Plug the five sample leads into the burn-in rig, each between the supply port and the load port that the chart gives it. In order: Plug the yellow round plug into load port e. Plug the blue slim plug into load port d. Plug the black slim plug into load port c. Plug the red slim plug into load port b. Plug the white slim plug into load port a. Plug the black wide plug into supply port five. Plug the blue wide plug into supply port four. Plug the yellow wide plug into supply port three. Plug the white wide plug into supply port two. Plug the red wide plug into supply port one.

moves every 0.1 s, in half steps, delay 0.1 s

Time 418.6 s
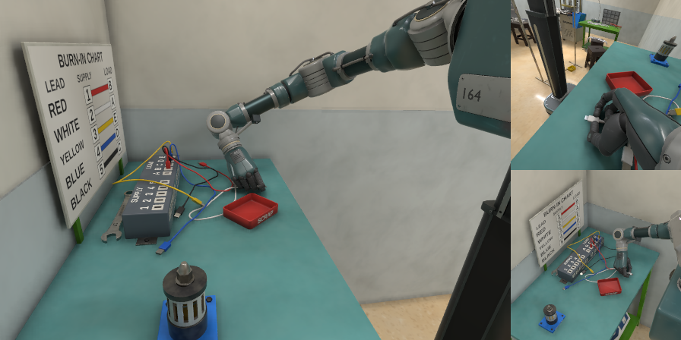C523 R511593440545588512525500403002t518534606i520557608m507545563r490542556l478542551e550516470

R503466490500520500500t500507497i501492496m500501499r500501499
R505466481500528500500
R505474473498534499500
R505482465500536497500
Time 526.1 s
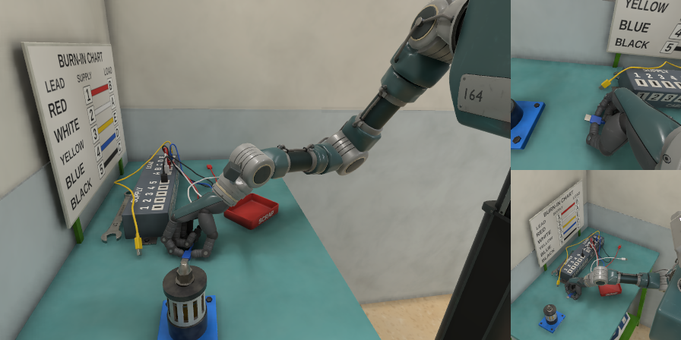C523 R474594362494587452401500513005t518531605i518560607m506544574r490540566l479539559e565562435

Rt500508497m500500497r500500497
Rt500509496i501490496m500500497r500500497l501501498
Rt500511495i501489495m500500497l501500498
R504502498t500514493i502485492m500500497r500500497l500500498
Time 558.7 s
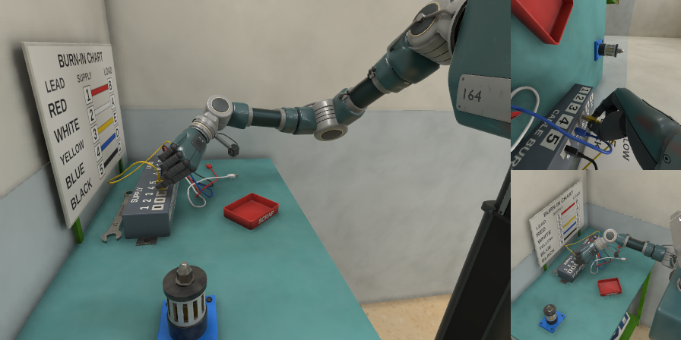C523 R453571398424561477529501404000t517539624i517556625m506545563r490543556l478542551e557545455

Rt502525488i505474487
hold
hold
R501498498
R501494498
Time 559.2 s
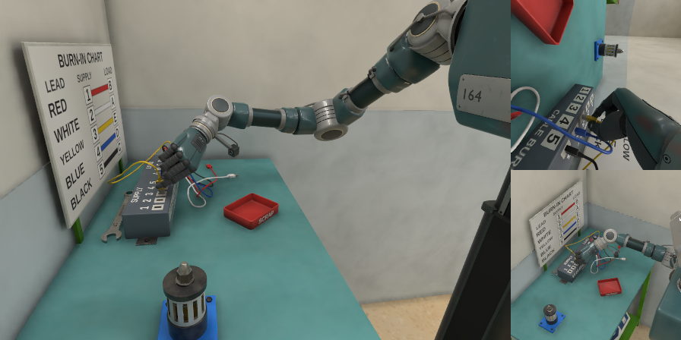C523 R453571398424561477529501404000t516540624i516556625m506545563r490543556l478542551e557545455

R501494498500500503500
R501494498501500506500
R504498498499500507500
R504498498499500507500
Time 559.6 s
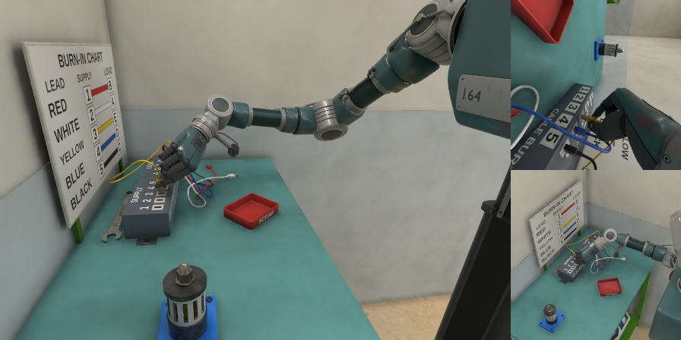C523 R453571398423560478529502404000t517539624i516556625m506545563r490543556l478542551e558545455

R503500497
R501500498499500502500
R501502498
R503504500
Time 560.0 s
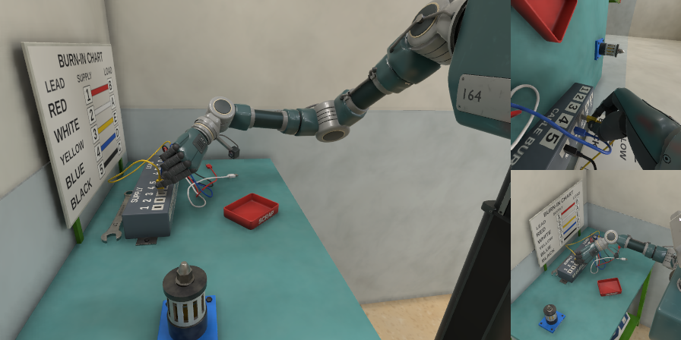C523 R453571398422558477529502404000t517539624i516556625m506545563r490543556l478542551e559546455

hold
R504504498
hold
hold
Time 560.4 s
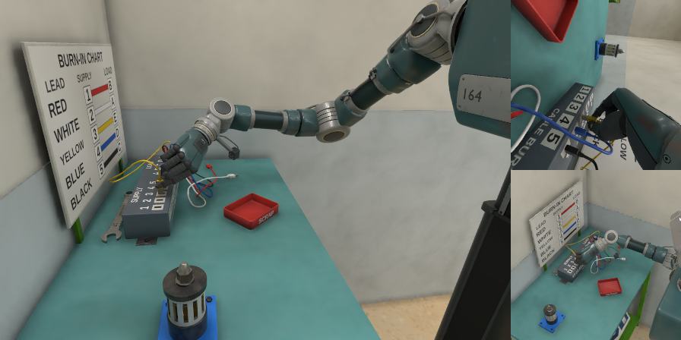C523 R453571398421557477529501404000t516539624i516556625m506545563r490543556l478542551e559546455

hold
R501500498
R501496498
R503494497t501525489
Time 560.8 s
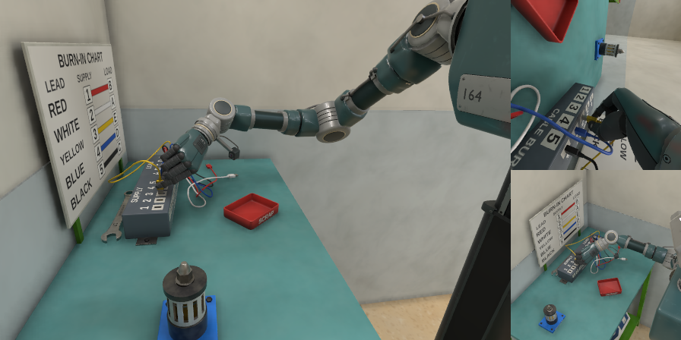C523 R453571398422557477529501404000t516539624i516556625m506545563r490543556l478542551e559546455

hold
R504496498
R504498498
hold
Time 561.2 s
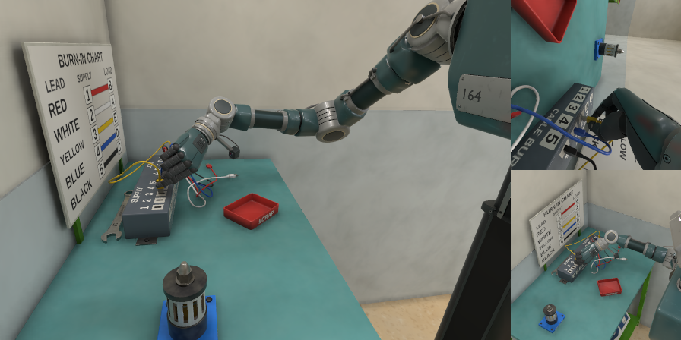C523 R453571398422558477529501404000t515539624i516556625m506545563r490543556l478542551e559546455

R503500497
R503502497
R503504500
R503502500t504526488
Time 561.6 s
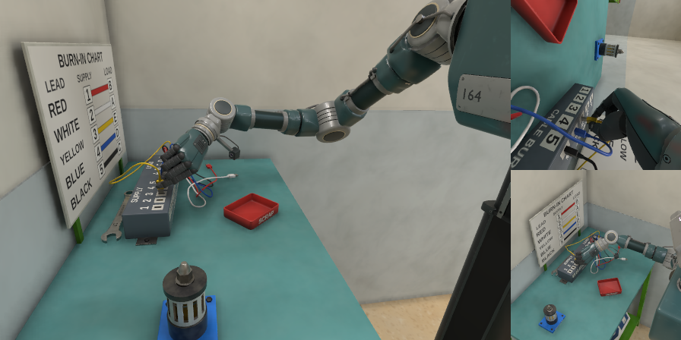C523 R453571398422558477529502404000t514539624i516556625m506545563r490543556l478542551e559546455

R503502500
hold
hold
hold
R503500497
